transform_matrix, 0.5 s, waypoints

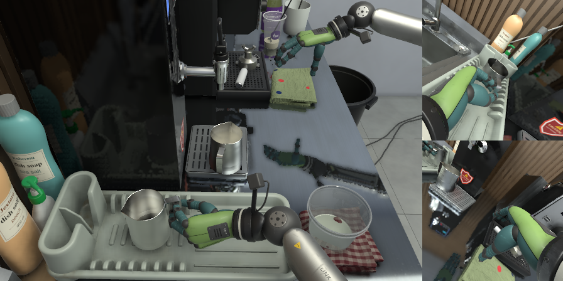R 728 -182 161, 22 26 -94, 61 71 34, 96, tips 15 -12 123, 21 106 124, 4 106 125, -13 107 122, -28 104 102. L 642 376 91, 93 -15 -34, -16 -99 0, 2, tips 14 -37 124, 24 -52 125, 7 -56 126, -10 -43 56, -22 -42 51. Camera 270 667 694, 52 -54 -66, -72 -69 0
right matrix: -0.760 0.612 0.220 0.728 0.650 0.714 0.261 -0.182 0.002 0.341 -0.940 0.161; gripper: 0.096; thumb: 0.015 -0.012 0.123; index: 0.021 0.106 0.124; middle: 0.004 0.106 0.125; ring: -0.013 0.107 0.122; little: -0.028 0.104 0.102
left matrix: 0.333 -0.161 0.929 0.642 -0.049 -0.987 -0.153 0.376 0.942 0.005 -0.336 0.091; gripper: 0.002; thumb: 0.014 -0.037 0.124; index: 0.024 -0.052 0.125; middle: 0.007 -0.056 0.126; ring: -0.010 -0.043 0.056; little: -0.022 -0.042 0.051

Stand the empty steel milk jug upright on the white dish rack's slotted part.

left matrix: 0.332 -0.160 0.929 0.642 -0.050 -0.987 -0.153 0.376 0.942 0.005 -0.336 0.091; gripper: 0.014; thumb: 0.015 -0.033 0.124; index: 0.024 -0.060 0.125; middle: 0.007 -0.062 0.126; ring: -0.010 -0.041 0.062; little: -0.022 -0.041 0.055
